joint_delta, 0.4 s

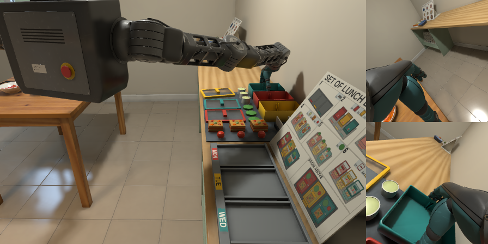R joints 69 37 -41 19 79 -59 -52, 703 -545 52, 0 0 -100, 95 32 0, 96, tips 15 -20 119, 21 107 124, 4 104 125, -12 103 121. L joints 63 112 -55 141 81 -58 39, 380 382 237, 0 0 -100, -100 0 0, 96, tips 15 12 123, 21 -106 124, 4 -106 125, -13 -107 122. Torso joints 321. Base. Camera -635 -610 495, 83 33 -44, 35 -94 -3

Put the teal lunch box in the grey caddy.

R499501500504499499503496t499520505i500490503m500496500r500497501 B500500500
